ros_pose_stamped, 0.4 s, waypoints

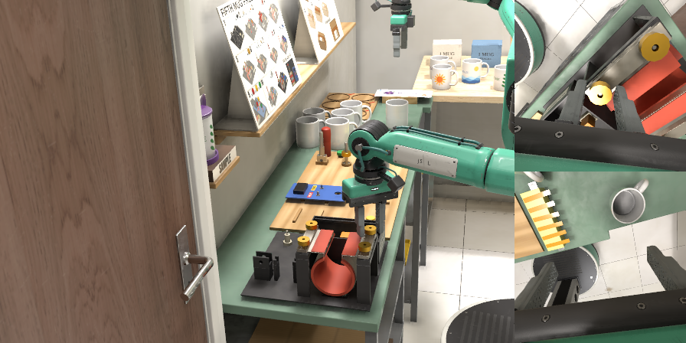R 516 -397 307, 0 0 -100, 0 -100 0, 110. L 381 585 144, 0 -1 -100, 77 63 -1, 34. Base. Camera 69 1851 849, 38 -84 -39, -92 -38 -7
right_pose: {position: {x: 0.5164, y: -0.3966, z: 0.3068}, orientation: {x: 1.000, y: 0.000, z: -0.001, w: 0.000}}
right_gripper: {position: 0.1100}
left_pose: {position: {x: 0.3812, y: 0.5848, z: 0.1439}, orientation: {x: 0.428, y: 0.904, z: -0.005, w: 0.001}}
left_gripper: {position: 0.0341}
base: {forward: 0.0000, left: 0.0000, turn_left: 0.000}

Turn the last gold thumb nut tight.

right_pose: {position: {x: 0.5164, y: -0.3971, z: 0.3067}, orientation: {x: 1.000, y: 0.000, z: 0.000, w: 0.000}}
left_pose: {position: {x: 0.3809, y: 0.5845, z: 0.1440}, orientation: {x: 0.429, y: 0.903, z: -0.005, w: 0.002}}
left_gripper: {position: 0.0193}
base: {forward: 0.0000, left: -0.0008, turn_left: -0.001}
